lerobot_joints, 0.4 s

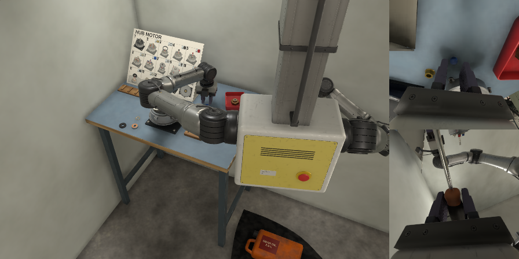R joints 41 37 -46 114 120 -41 -56, 454 -27 1008, -2 100 0, -100 -2 0, 31. L joints 74 55 -86 98 80 -82 -143, 528 323 840, 0 0 -100, -12 -99 0, 27. Torso joints 270. Base. Camera -793 140 1922, 71 14 -69, 15 -99 -4
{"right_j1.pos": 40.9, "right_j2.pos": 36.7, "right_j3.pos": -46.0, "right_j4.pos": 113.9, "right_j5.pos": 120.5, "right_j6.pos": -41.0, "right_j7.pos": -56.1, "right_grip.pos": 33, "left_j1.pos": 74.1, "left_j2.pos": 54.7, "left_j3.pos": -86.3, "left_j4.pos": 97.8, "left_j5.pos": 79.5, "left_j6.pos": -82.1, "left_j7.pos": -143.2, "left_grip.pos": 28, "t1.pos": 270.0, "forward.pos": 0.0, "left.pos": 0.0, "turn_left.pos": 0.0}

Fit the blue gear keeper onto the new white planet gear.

{"right_j1.pos": 40.9, "right_j2.pos": 36.7, "right_j3.pos": -45.9, "right_j4.pos": 113.9, "right_j5.pos": 120.5, "right_j6.pos": -41.0, "right_j7.pos": -56.1, "right_grip.pos": 27, "left_j1.pos": 73.8, "left_j2.pos": 54.7, "left_j3.pos": -86.3, "left_j4.pos": 97.7, "left_j5.pos": 79.3, "left_j6.pos": -81.7, "left_j7.pos": -143.3, "left_grip.pos": 28, "t1.pos": 270.0, "forward.pos": 0.1, "left.pos": 0.0, "turn_left.pos": 0.0}
